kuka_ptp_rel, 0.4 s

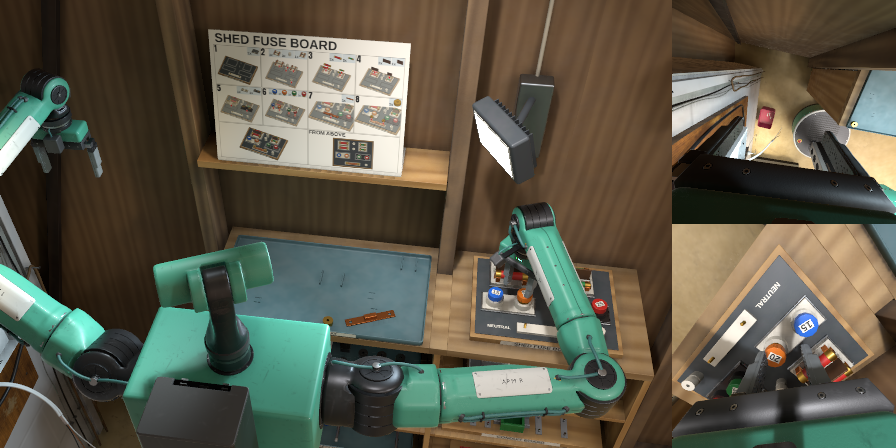R joints 75 80 -63 100 -91 102 56, 508 -538 92, 0 0 -100, 60 80 0, 47. L joints 152 62 -126 90 116 -111 23, 499 477 342, 0 0 -100, 0 -100 0, 110. Torso joints 499. Base. Camera -673 -312 1387, 71 12 -69, 15 -99 -2

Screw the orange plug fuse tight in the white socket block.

R: PTP_REL {A1 -0.22, A2 0.38, A3 0.07, A4 -1.91, A5 -0.31, A6 -0.17, A7 -6.34}
